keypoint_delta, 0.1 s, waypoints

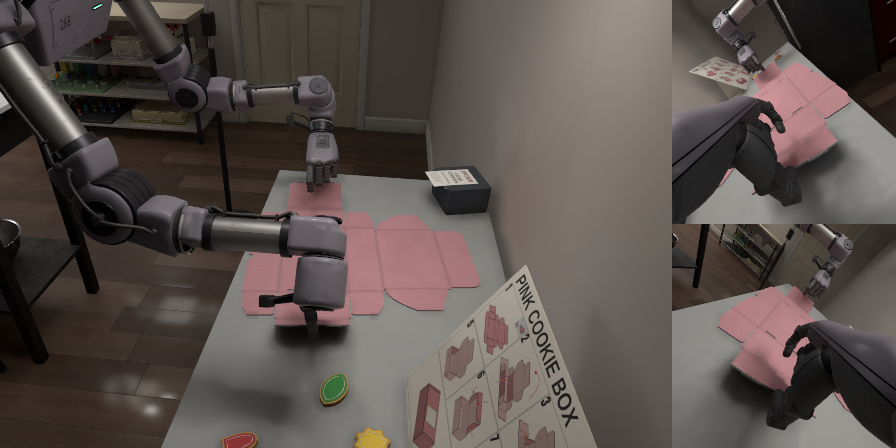R -30 659 688, 0 99 13, -3 -13 99, 32, tips 15 14 109, 24 77 109, 5 44 74, -11 40 66, -27 37 60. L -40 660 1142, 0 99 -13, -2 13 99, 32, tips 15 -13 109, 24 -77 110, 5 -44 74, -11 -40 66, -27 -38 59. Base. Camera 1506, 1 56 83, 100 -2 0

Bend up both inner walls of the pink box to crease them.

R500490518499500505500501496t500504499i500500500m500500501r500501500l500500500 L499489482502500494502501503t500495498i500500500m500500500r500500499l500500499 B500500500
